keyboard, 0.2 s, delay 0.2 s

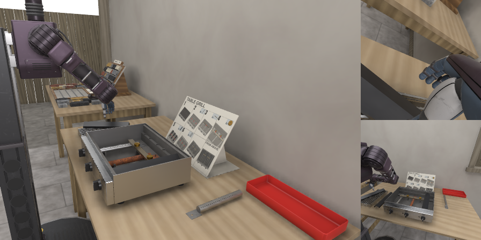R -440 445 1458, 0 100 0, -8 0 100, 71, tips 13 -2 105, 17 81 105, 3 83 105, -10 81 102, -23 82 89. Base. Camera 537, 1 31 95, 100 -3 0

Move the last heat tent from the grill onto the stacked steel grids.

> d19 r9 s35 q1 x1
